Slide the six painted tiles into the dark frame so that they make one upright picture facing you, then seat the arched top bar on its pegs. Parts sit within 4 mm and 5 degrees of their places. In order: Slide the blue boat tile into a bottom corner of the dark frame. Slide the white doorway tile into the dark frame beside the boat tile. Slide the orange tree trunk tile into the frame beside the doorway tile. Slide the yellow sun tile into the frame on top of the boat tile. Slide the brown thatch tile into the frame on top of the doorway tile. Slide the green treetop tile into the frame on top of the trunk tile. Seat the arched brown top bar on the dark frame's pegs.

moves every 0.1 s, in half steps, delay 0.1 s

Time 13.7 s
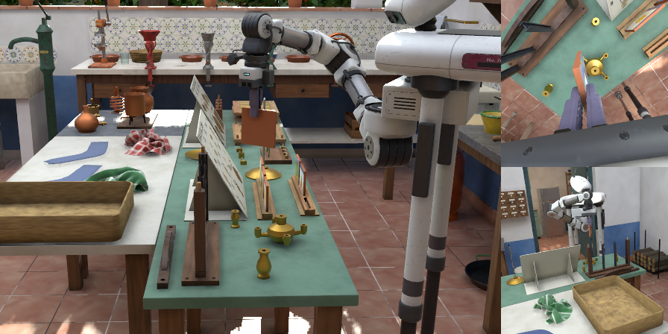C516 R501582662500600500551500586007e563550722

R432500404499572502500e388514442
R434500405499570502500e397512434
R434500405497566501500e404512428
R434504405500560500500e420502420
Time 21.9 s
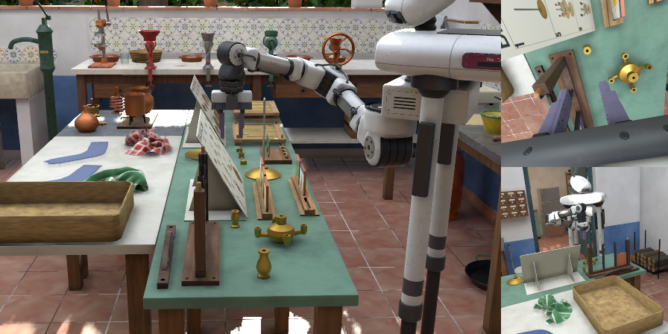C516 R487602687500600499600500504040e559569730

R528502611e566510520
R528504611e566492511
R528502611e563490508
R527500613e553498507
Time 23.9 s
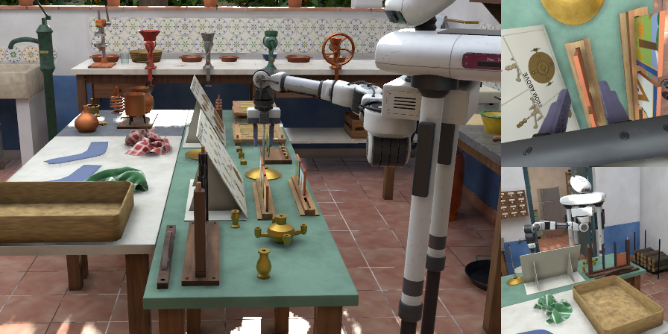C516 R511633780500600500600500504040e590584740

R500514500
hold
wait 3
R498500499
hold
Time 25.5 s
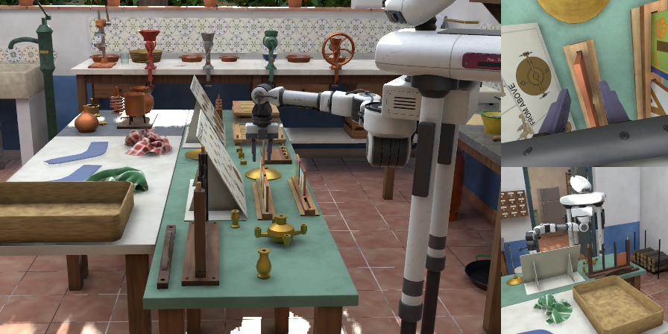C516 R510646780500600500600500504040e590591740

R500508500
R500502500
hold
hold
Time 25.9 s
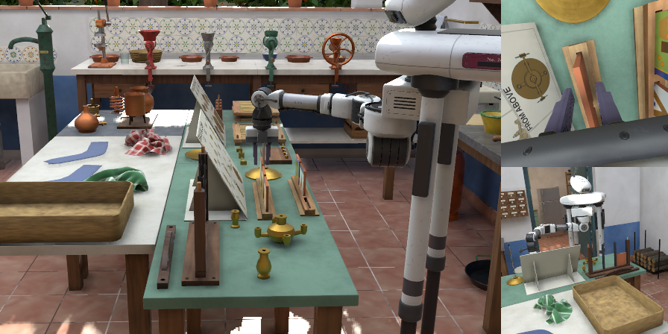C516 R510648780500600500600500504023e590592741

hold
hold
hold
R500486500
R500466500
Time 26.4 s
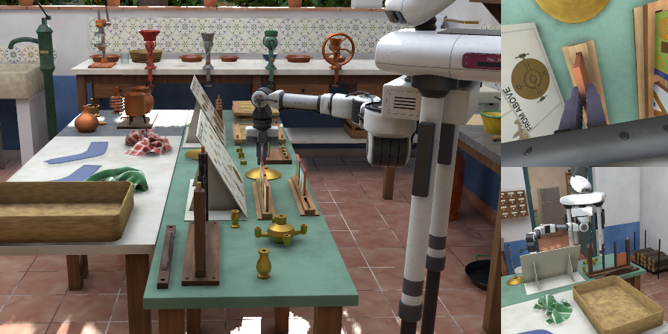C516 R510648780500600500600500504007e590592741

R500434500
R500408500
R500390500
R500384500500498500500
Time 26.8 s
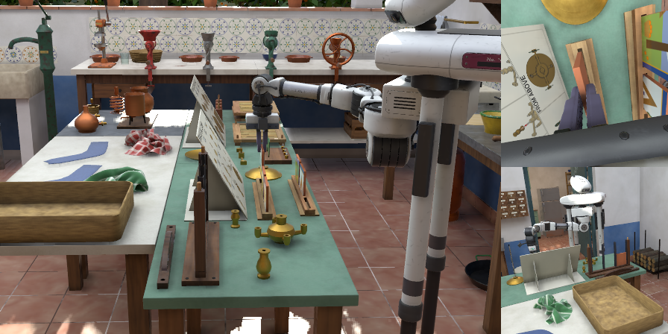C516 R510634780500600500600500504007e590586740

R499384497498486499500
R498386495498470499500
R495388488500458500500
R493388478500454500500
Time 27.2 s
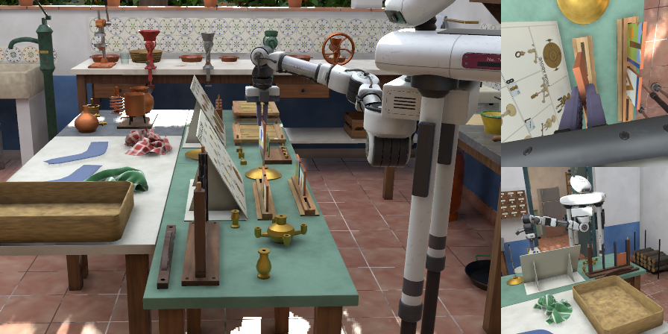C516 R510610779500600499598500518007e586575738

R490392463500450500500
R485400450500448500500
R480414434500444500500e483468485
R475428417500442500500
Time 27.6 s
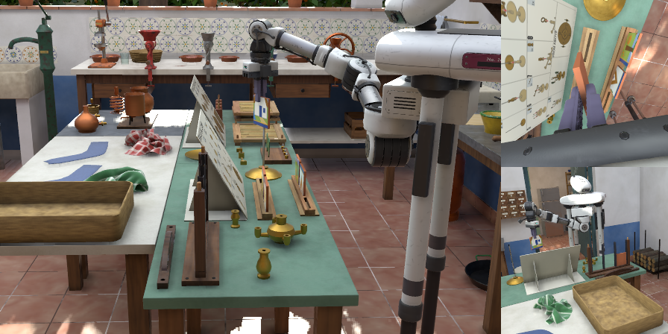C516 R507589771500600500586500551007e582564734

R472448405500440500500
R470462397500438500500
R470478392498434499500
R468490391498432499500
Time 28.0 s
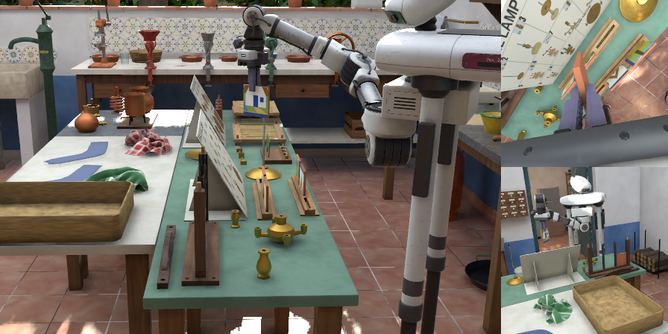C516 R501579751500600500556500583007e580560732

R466498390498432499500
R467500389500432500500
R467500389500432500500e476488490
R469500390498430499500e471484487
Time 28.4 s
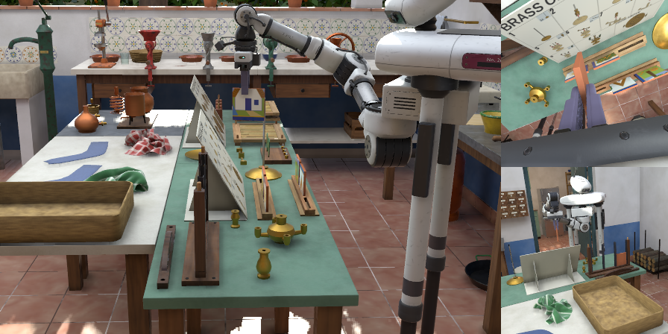C516 R495578729500600501510499599007e575560731

R467498389498430499500
R467500389497430501500
R467500389499432502500
R469500390500434500500
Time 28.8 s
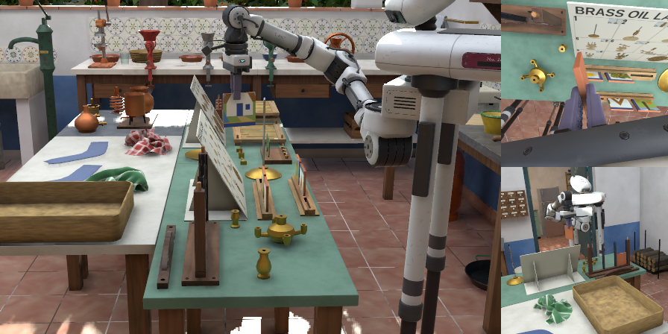C516 R488578706500600500461500592007e567558728

R467498389500434500500
R466500390498436499500
R468500391498438499500
R469500390500440500500
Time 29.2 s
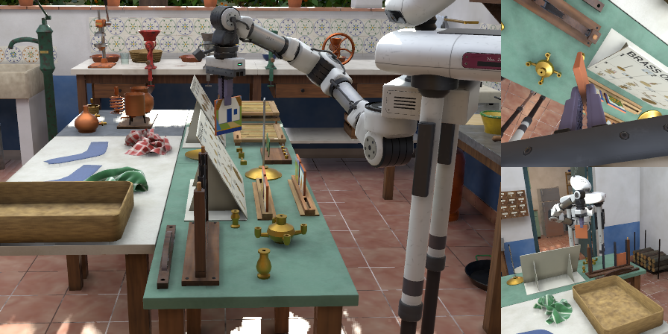C516 R481578684501600500424500565007e554559724

R468498387500442500500
R467500389500444500500
R468504391500448500500
R470508392500450500500
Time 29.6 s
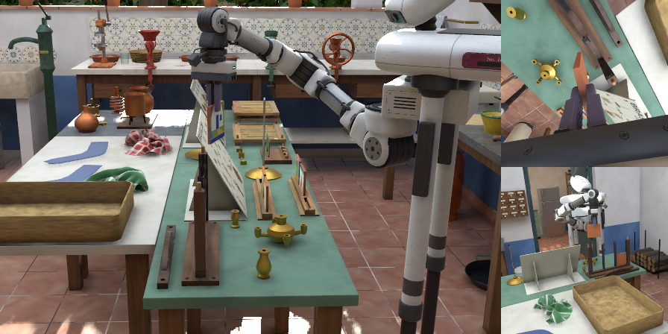C516 R475579661501600500404501529007e538559714

R473520396498456499500
R474534406497462501500
R481546436499474502500
R489546465500486500500
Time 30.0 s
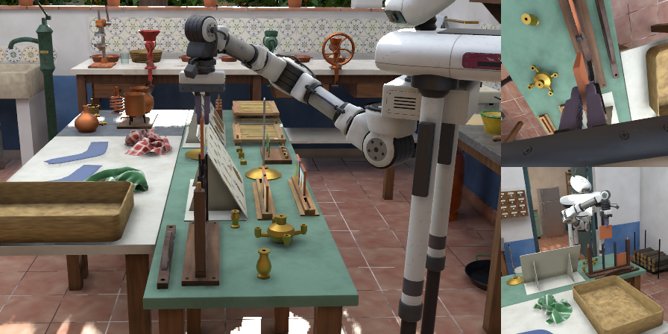C516 R469584641501600500400501500007e526560702

R497530487
hold
R500500500
hold
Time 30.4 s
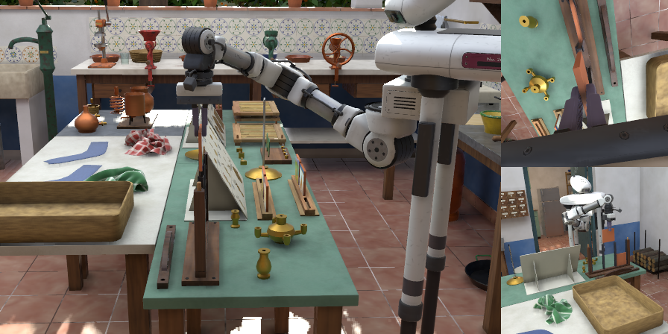C516 R468589638501600500400501496007e523564701

R500500500
R502504501
R502508501499500502500
R502510501
R500510500
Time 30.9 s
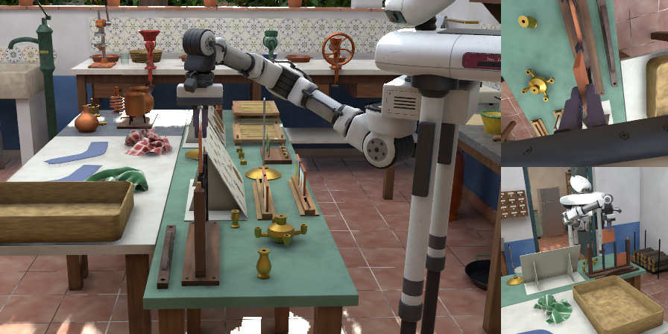C516 R468590638500600500400500496007e523564702

R500512500
R500512500
R500512500
R500510500
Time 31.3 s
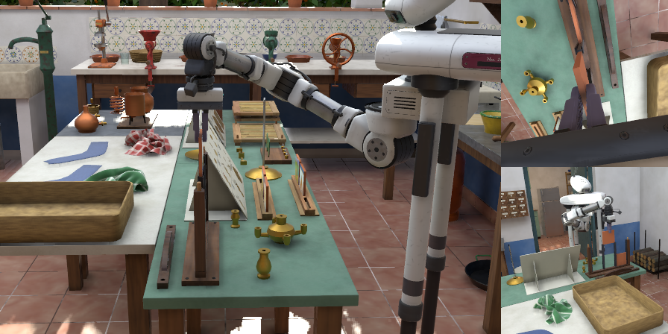C516 R468593638500600499400500496007e523566703

R500510500
R500508500
hold
hold
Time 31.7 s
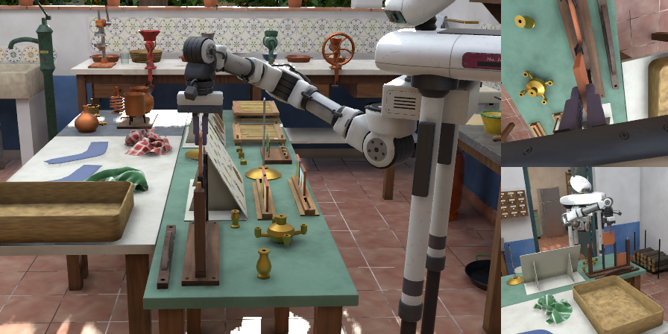C516 R468595638500600499400500496007e523566703

hold
R500530500
R500562500
R500588500500498500500e508520520
R500592500e509516518
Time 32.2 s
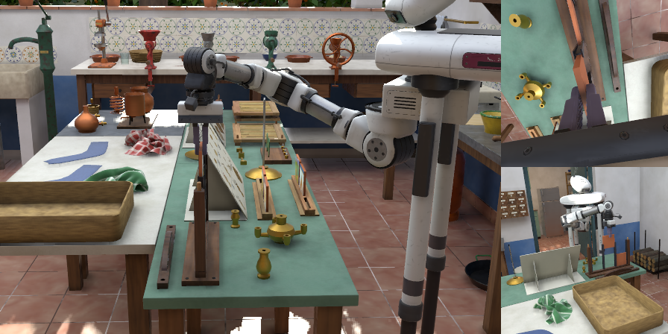C516 R468603638500600499400500496007e523569704

R502594501
R500596500
R499596502
R500594500
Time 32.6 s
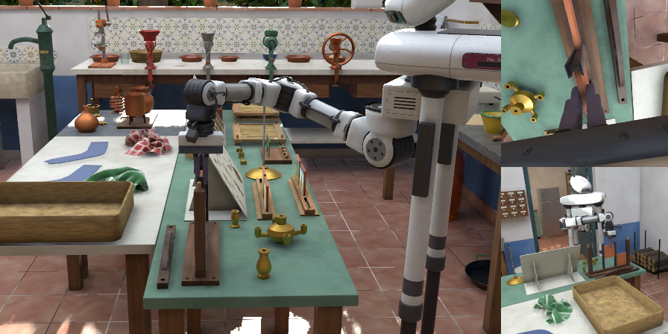C516 R468623638500600500400500495007e523575708

R502586501
R500574500
R500552500
R501532498
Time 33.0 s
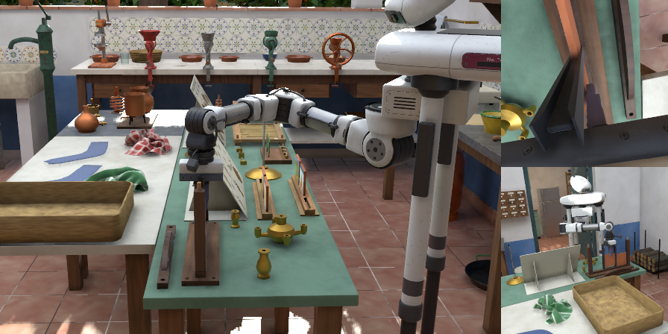C516 R468640639500600499400500496007e523584710

R500516500
R500506500
hold
hold
R500500500
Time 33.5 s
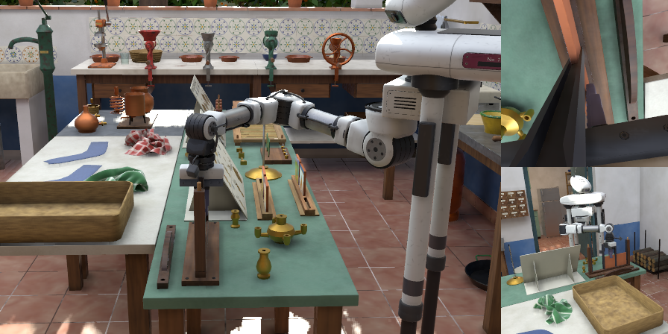C516 R468642639500600499400500496007e522585710

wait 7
R500500500500500500514
R500500500500500500511
hold
hold
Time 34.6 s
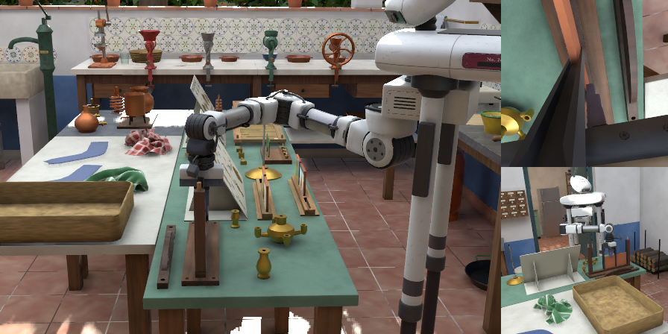C516 R468642639500600499400500496007e522585710

hold
hold
R500494500500500500522
R500470500
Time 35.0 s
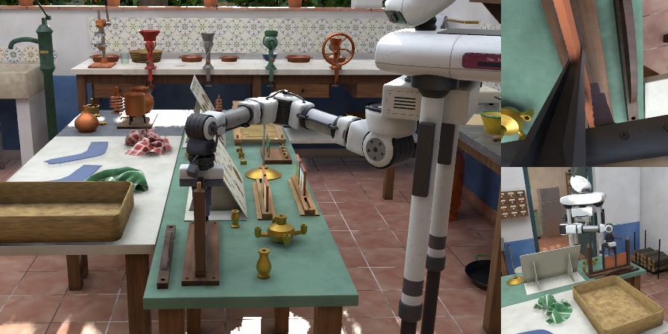C516 R468642639500600499400500496018e522585710

R500442500
R500414500
R499398502
R501388503
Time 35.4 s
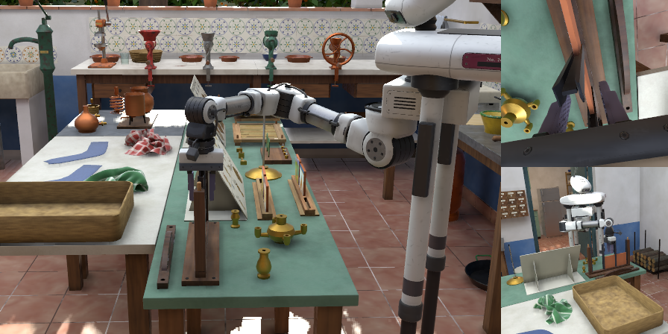C516 R468629639500600499400500496040e523580709

R505390507
R515398528
R526414554
R537442577
